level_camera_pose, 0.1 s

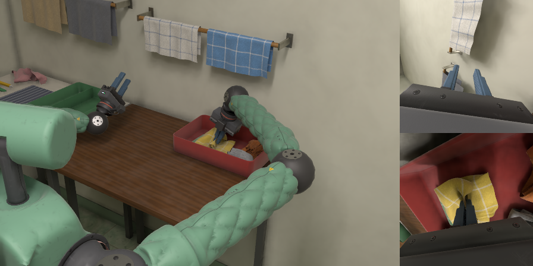R 82 867 1523, -28 94 19, 77 34 -53, 3. L -280 675 1651, 44 -58 69, 31 82 48, 35. Camera 903, 1 48 88, 100 -2 0
R520717631472594519577534447003 L430669663544442569531582548035

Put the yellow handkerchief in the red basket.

hold
